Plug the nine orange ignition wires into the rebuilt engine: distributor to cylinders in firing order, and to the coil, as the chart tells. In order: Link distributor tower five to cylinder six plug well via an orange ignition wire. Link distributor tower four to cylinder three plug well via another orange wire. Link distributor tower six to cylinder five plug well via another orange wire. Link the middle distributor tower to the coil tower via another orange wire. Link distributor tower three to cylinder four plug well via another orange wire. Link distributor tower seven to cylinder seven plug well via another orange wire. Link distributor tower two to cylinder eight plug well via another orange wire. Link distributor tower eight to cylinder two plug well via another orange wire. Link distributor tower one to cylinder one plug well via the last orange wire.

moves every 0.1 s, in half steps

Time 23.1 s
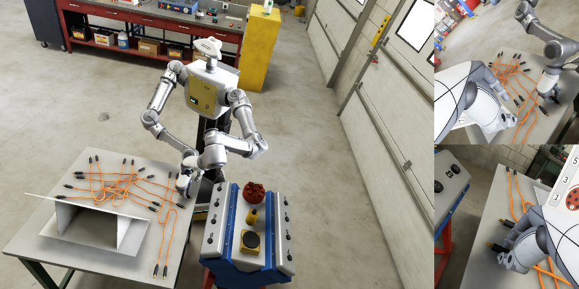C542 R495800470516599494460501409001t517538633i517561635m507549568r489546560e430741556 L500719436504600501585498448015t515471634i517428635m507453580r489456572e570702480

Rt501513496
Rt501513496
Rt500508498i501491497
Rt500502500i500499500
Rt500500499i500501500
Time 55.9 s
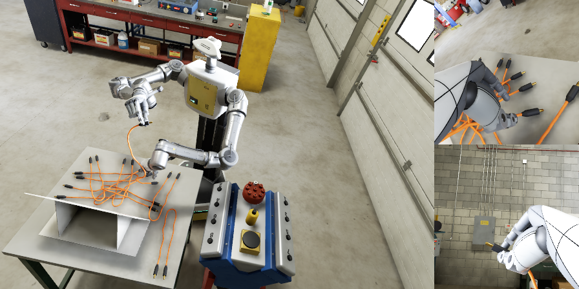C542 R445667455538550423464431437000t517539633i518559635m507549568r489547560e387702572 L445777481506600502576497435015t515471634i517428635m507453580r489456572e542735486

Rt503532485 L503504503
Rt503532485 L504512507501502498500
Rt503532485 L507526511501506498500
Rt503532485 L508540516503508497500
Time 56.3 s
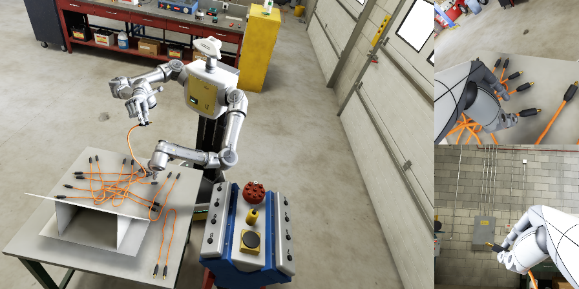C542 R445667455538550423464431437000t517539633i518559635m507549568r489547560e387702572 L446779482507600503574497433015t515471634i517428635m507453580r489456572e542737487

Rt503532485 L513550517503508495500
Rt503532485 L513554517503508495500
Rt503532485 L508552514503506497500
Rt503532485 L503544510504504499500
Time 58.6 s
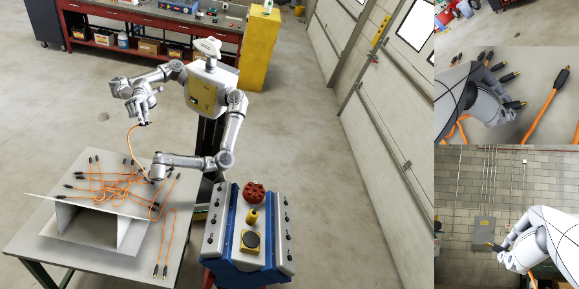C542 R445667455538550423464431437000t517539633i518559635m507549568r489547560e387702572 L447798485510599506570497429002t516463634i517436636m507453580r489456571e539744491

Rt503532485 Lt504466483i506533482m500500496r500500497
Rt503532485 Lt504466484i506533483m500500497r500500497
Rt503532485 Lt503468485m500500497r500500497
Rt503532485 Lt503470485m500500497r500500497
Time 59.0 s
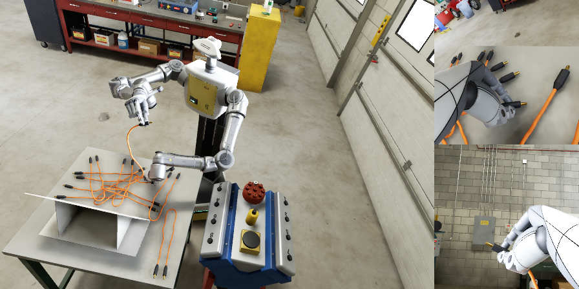C542 R445667455538550423464431437000t517539633i518559635m507549568r489547560e387702572 L447798485510599506570497429000t517459633i518439635m507453575r489456567e539744491

Rt503532485 Lt504469485m500500497r500500497
Rt503532485 Lt504469485m500500497r500499497
Rt503532485 Lt504469485m500500497r500499497
Rt503532485 Lt504469485m500500497r500499497
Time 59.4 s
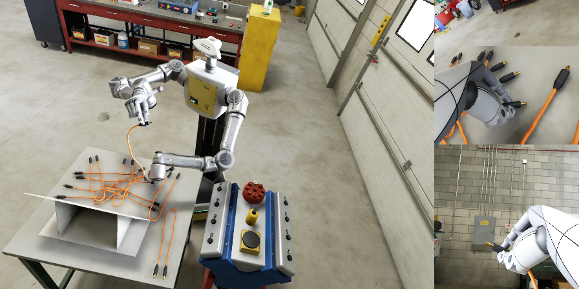C542 R445667455538550423464431437000t517539633i518559635m507549568r489547560e387702572 L447798485510599506570497429000t517459633i518439635m507453572r489455563e539744491

Rt503532485 Lt504469485m500500497
Rt503532485 L501494502t504469485m500499497r500499498
Rt503532485 L501486502t504469485
Rt503532485 L501472502t504469485r499498499
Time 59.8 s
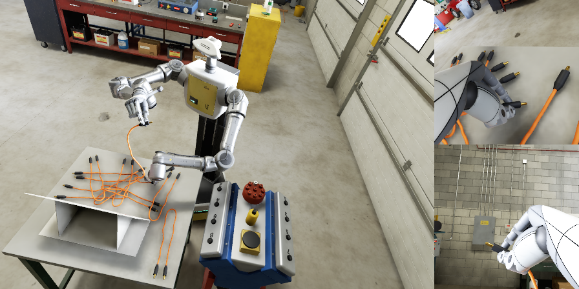C542 R445667455538550423464431437000t517539633i518559635m507549568r489547560e387702572 L447797485510599506570497429000t517459633i518439635m507452568r489454560e539744491

Rt503532485 L501460502t504469485e495476489
Rt503532485 L501460502t504469485
Rt503532485 L501470504t504469485
Rt503532485 L501482504t504469485
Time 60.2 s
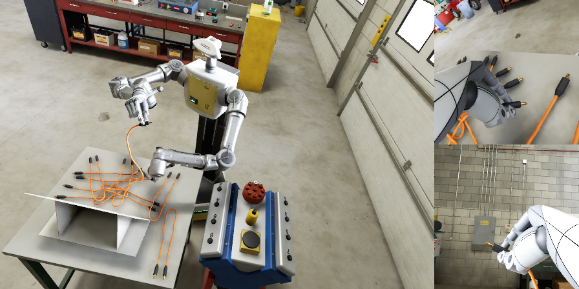C542 R445667455538550423464431437000t517539633i518559635m507549568r489547560e387702572 L447790485510599506570497429000t517459633i518439635m507452568r489453560e540740489

Rt503532485 L501492502t504469485
Rt503532485 Lt504469485
Rt503532485 Lt504469485
Rt503532485 Lt504469485
Rt503532485 Lt504469485
Rt503532485 Lt504469485
Rt503532485 Lt504469485
R501500504501500502500t503532485 L502494501t504469485
R498508507505502505500t503532485 L502484501501504504500t504469485
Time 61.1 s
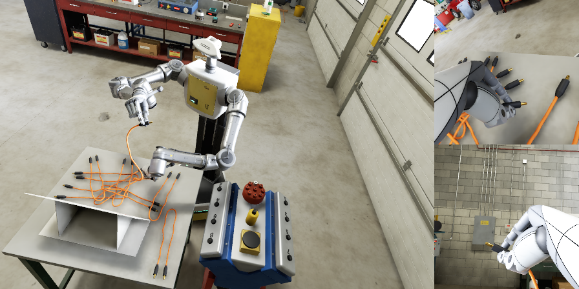C542 R445668455538551423464431437000t517539633i518559635m507549568r489547560e387702572 L447789485510599506570497429000t517459633i518439635m507452568r488453560e540740489

R493518512510504508500t503532485e488478511 L504468501503508512500t504469485
R485534521518506514500t503532485e479464522 L508446500507512521500t504469485
R480546526525506518500t503532485 L510430499511516526500t504469485
R478552526530506521500t503532485 L512420497511518528500t504469485
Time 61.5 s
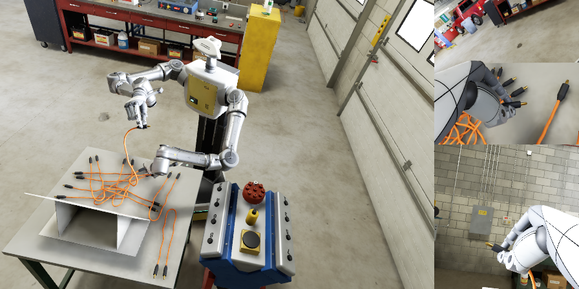C542 R442675458530562428468435431000t517539633i518559635m507549568r489547560e383695576 L448779484497599510564509423000t517459633i518439635m507452568r488453560e544738487

R478556526531508523500t503532485 L512420499512518530500t504469485
R478554526531508523500t503532485 L512418497512520530500t504469485
R478556526531508523500t503532485 L512420497512520530500t504469485
R476556527533510522500t503532485e500458508 L510418497512520530500t504469485
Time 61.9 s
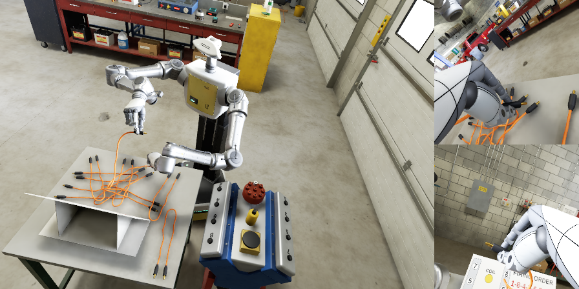C542 R436688464515580442473446420000t517539633i518559635m507549568r489547560e380687580 L450762484478596518549527417000t517459633i518439635m507452568r488453560e548736486

R478554526531510523500t503532485e505458503 L510420497514520529500t504469485
R476550527531510523500t503532485 L510420497514520531500t504469485
R473548530533508522500t503532485 L512420497512518532500t504469485
R470540535532508521500t503532485 L517422495512518530500t504469485
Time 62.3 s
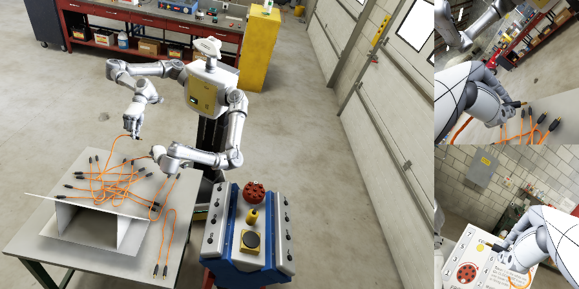C542 R430700470498592460475461411000t517539633i518559635m507549568r489547560e381680581 L451745483460587530529543415000t517459633i518439635m507452568r488453560e548734485

R466532538530510521500t503532485 L525424492512520530500t504469485
R461524541530510521500t503532485 L532430490512520530500t504469485
R456518545532510521500t503532485 L536432489512520530500t504469485e495484495
R454514547534510520500t503532485 L538434488512520530500t504469485e492482494
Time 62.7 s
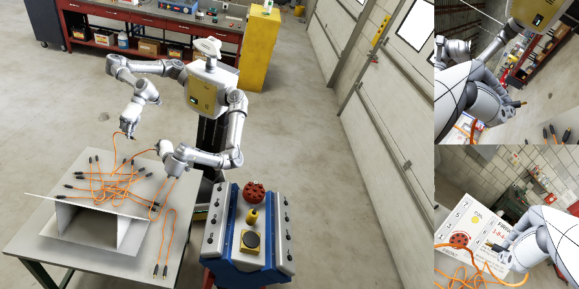C542 R421706478482596481474477406000t517539633i518559635m507549568r489547560e381673582 L457730481447573543506554416000t517459633i518439635m507452568r488453560e548732485

R454512547532510521500t503532485 L534440489511518526500t504469485e488484495
R454514547532510521500t503532485 L525456492509512518500t505469485e487488497
R452514548534512518500t503532485 L514472496505508511500t505469485
R452516548533512516500t503532485 L506486500503504505500t505469485
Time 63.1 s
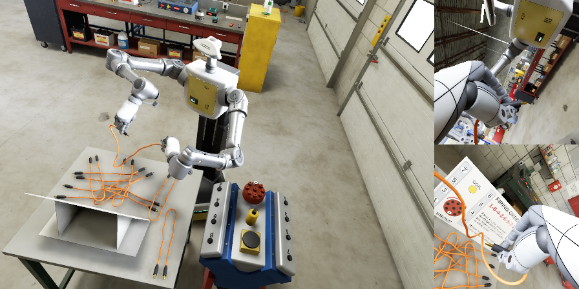C542 R411710488468595505469494405000t517539633i518559635m507549568r489547560e382668584 L462720479441562552490558419000t517459633i518439635m507452568r488453560e548730484

R452516548533512516500t503532485e510482497 Lt505469485i506532482
R452516548533512516500t503532485 Lt505469485
R452514548533512516500t503531485 Lt505469485
R452518546535512514500t503531485 Lt505469485
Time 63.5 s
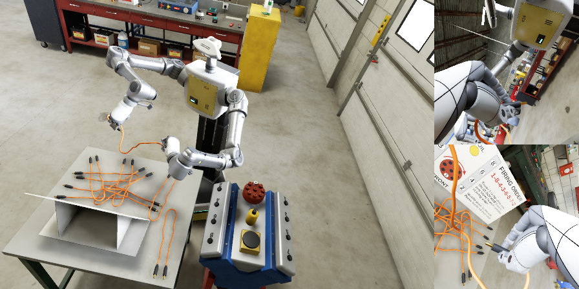C542 R400713499459586529461512409000t517539633i518560635m507549568r489547560e384664584 L463719479441561553489559420000t517459633i517439635m507452568r488453560e547730484

R450518546534514512500t503532485 Lt505469485
R450518546534514512500t503532485 Lt505469485
R452518546534514512500t503532485e514484490 Lt505469485
R454518545534514510500t503531485e524466490 Lt505469485
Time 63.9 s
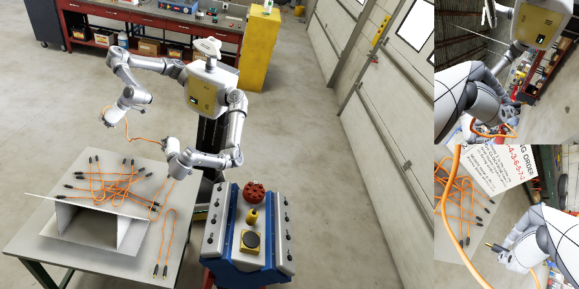C542 R390717509456573553451530418000t517539633i518560635m507549568r489547560e385663583 L462719479441561553489559420000t517459633i517439635m507452568r488453560e547730484

R457514542529512507500t503531485e526464489 Lt505469485
R469510533522510505500t503531485e520480489 Lt505469485
R480506520513506503500t503532485e513490488 Lt505469485
R490502511507502502500t504533485i507467482 Lt505469485
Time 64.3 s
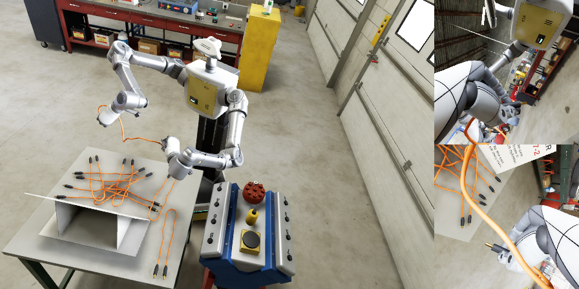C542 R383719516458561567444540428000t517539633i518560635m507549568r489547560e389657582 L463719479441561553489558420000t517459633i517439635m507452568r488453560e547730484

Rt504533485 Lt505469485
Rt504533485 Lt505469485
Rt504534484i507467482 Lt505469485
Rt504534484 Lt505469485
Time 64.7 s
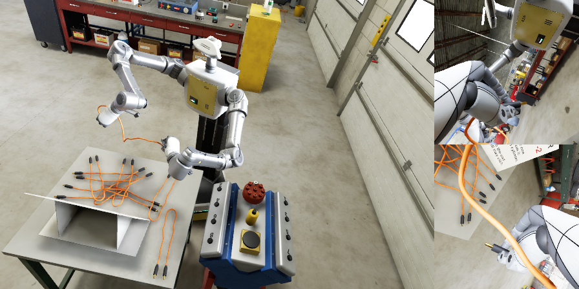C542 R382719516457560568443541428000t517539633i518559635m507549568r489547560e389657582 L463719479441561553489559420000t517459633i517439635m507452568r488453560e547730484

Rt504534484 Lt505469485
Rt504534484i507466482 Lt505469485
Rt504534484 Lt505469485
Rt504534484i507466481 Lt504469485
Rt504535484i507466481 Lt504469485
